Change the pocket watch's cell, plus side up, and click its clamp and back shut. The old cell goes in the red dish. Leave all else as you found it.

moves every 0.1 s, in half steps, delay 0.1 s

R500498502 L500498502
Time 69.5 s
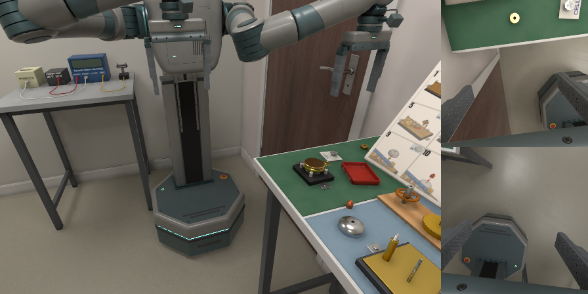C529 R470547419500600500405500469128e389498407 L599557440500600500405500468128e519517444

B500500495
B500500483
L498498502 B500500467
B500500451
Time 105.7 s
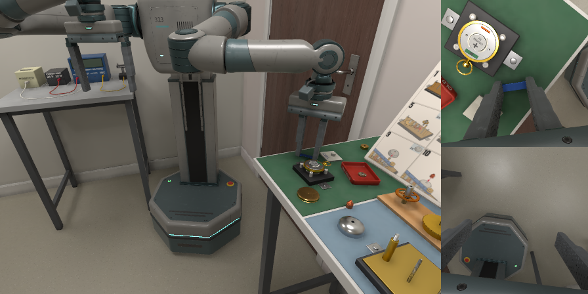C529 R418547423500600500400500509128e338498445 L557589401500600500415500552035e476521426

L498440484500546500500
L497448468500548500500
L497464454500548500500
L495478442498548500500e515484494
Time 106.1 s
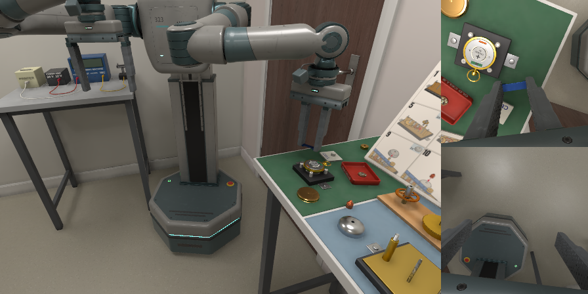C529 R418547423500600500400500509128e338498445 L557580398500600501431500572035e476517425

L495488438498548500500e517490493
L494496434498550500500e519492493
L495504440498548500500
L494512448498544500500
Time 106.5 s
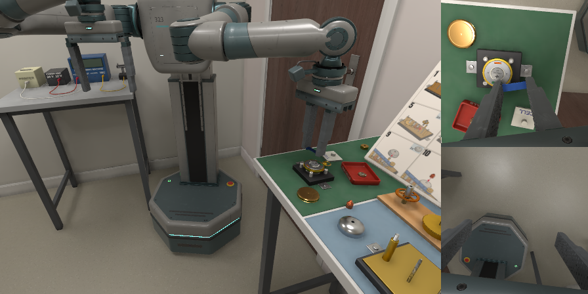C529 R418547423500600500400500509128e338498445 L556579388500600501453500588035e479514424

L497516464498534500500
hold
hold
hold
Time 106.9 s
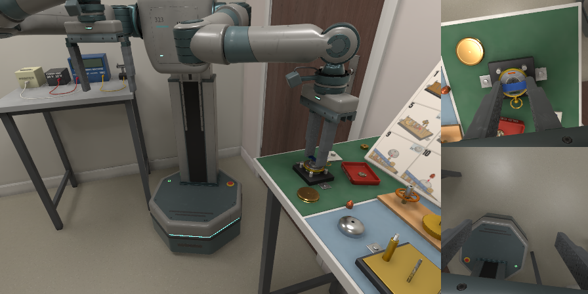C529 R418547423500600500400500509128e338498445 L555581382500600500470500595035e481515423

hold
L500504502500502500500
L502510500
L502512500
L502512502
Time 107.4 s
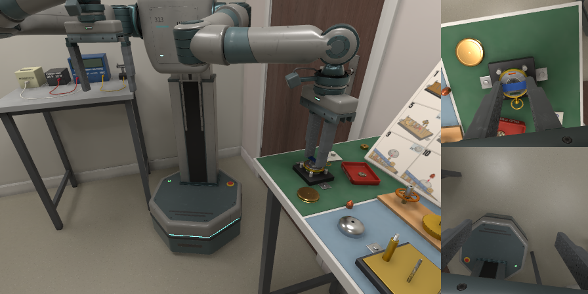C529 R418547423500600500400500509128e338498445 L555582382500600500471500596035e481516423

L500510502
L500510502
L500510502
hold
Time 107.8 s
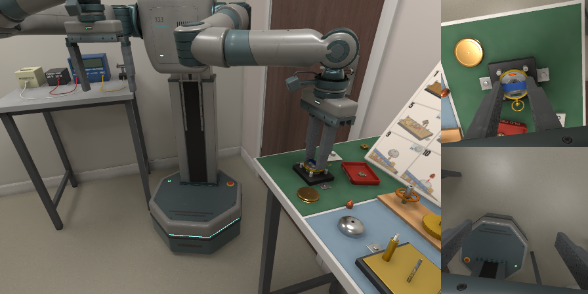C529 R418547423500600500400500509128e338498445 L555583381500600500471500596035e481517423

hold
L500506502
L500502502
L500500502
L500500502500500502510
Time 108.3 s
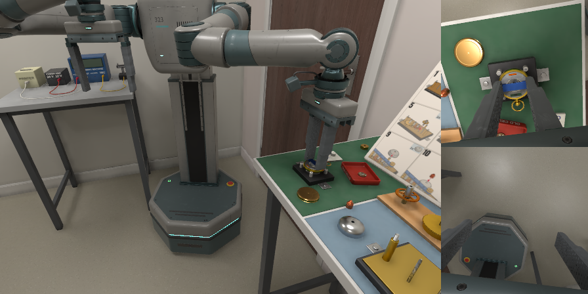C529 R418547423500600500400500509128e338498445 L555583381500600500471500596035e481517423

L500498502500500500508
hold
L498488502
L498484502
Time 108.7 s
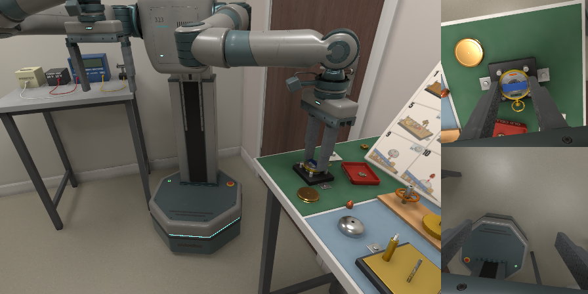C529 R418547423500600500400500509128e338498445 L555583381500600500471500596043e482517423

L498484502
hold
hold
hold
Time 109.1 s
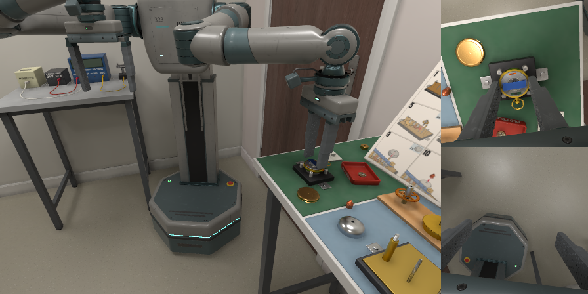C529 R418547423500600500400500509128e338498445 L555581381500600500471500596043e481516423

L500498502500500500477
hold
hold
hold
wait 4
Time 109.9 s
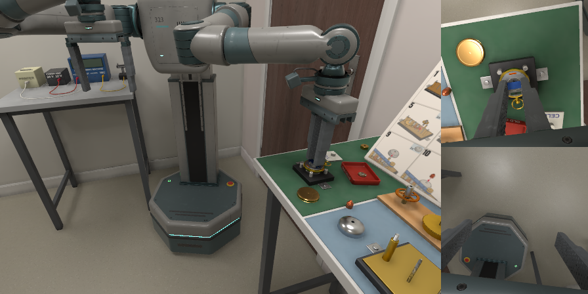C529 R418547423500600500400500509128e338498445 L555581381500600500471500596020e481516423

L500500502
L500504502
L500510502
L500516502
L500520502
L500524502
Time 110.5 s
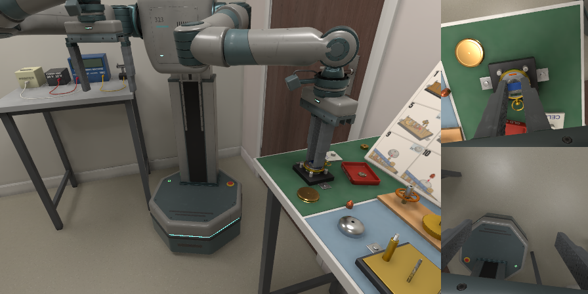C529 R418547423500600500400500509128e338498445 L555582381500600500471500596020e481517423

L500530502500500502500
L500532502
hold
hold
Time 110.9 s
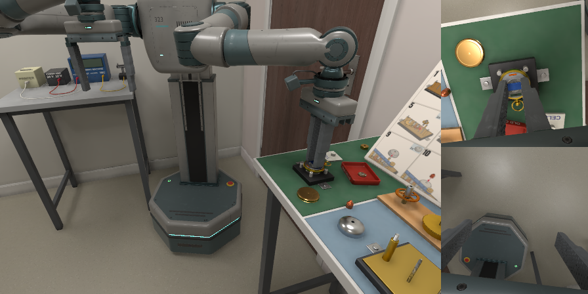C529 R417547424500600500400500509128e338498445 L555583381500600499471501596020e482517423

L501520504
L501508504
L501498504
L501490504
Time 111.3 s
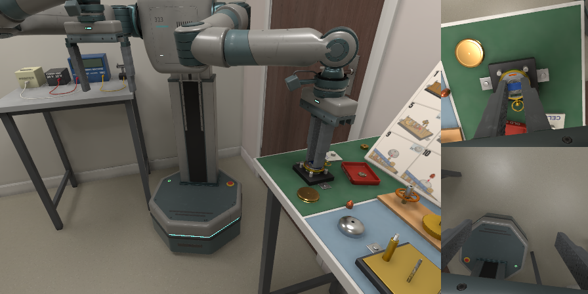C529 R417547423500600500400500509128e338498445 L555583381500600500471500596020e482517423

L501488504
L501486504500500500525
hold
L500494502
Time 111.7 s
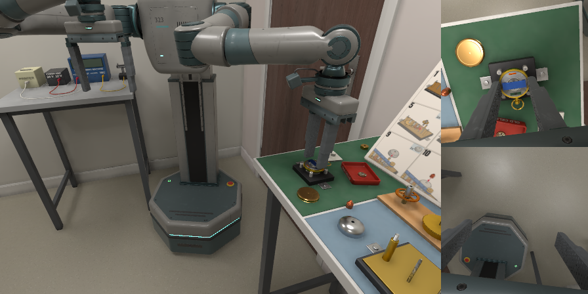C529 R418547423500600500400500509128e338498445 L555581381500600500471500596045e481517423

hold
L502500500
L500508502
L500514502e504506499
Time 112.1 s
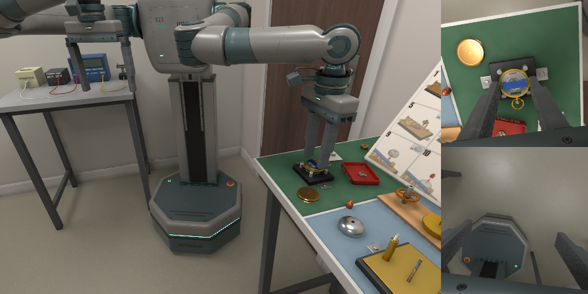C529 R418547423500600500400500509128e338498445 L555581381500600500471500596045e482516423

L500514502e504506499
L500508502e502502500
hold
hold
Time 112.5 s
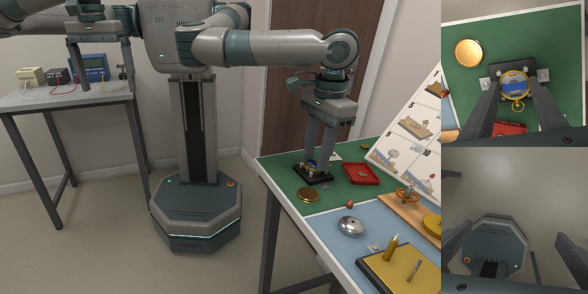C529 R418547423500600500400500509128e338498445 L555583381500600500471500596045e482517423

hold
L500498502500500500460
L500498502500500500460
L500498502500500500465
hold
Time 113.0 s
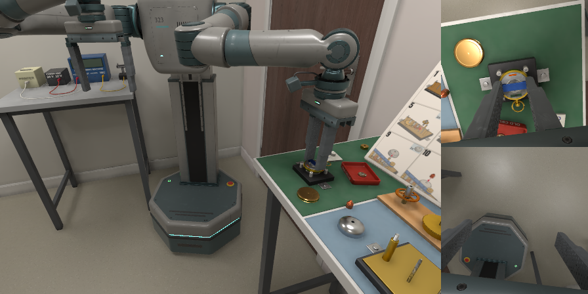C529 R418547423500600500400500509128e338498445 L555583381500600500471500596035e482517423

hold
hold
L501496504
hold
hold
L501496504500500500510
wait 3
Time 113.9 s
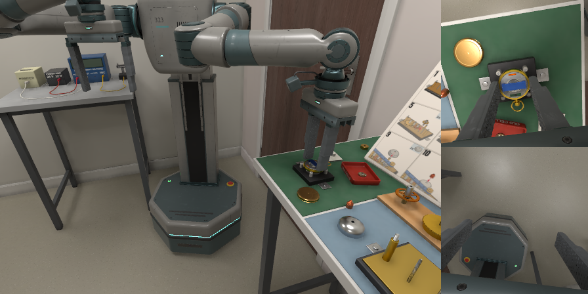C529 R418547423500600500400500509128e338498445 L555583382500600500471500596045e481517423

L498496500
L497484492
L491470481500500500515
L478468451
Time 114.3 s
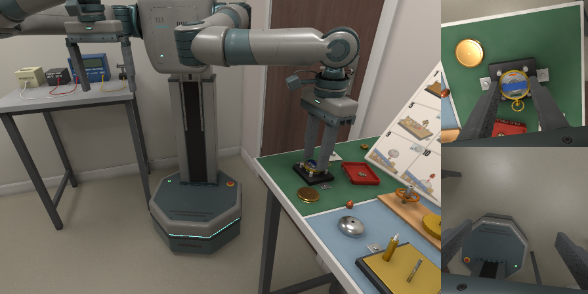C529 R418547423500600500400500509128e338498445 L555582381500600500471500596045e481516423

L466480420
L457502401
L457520401
L469538430
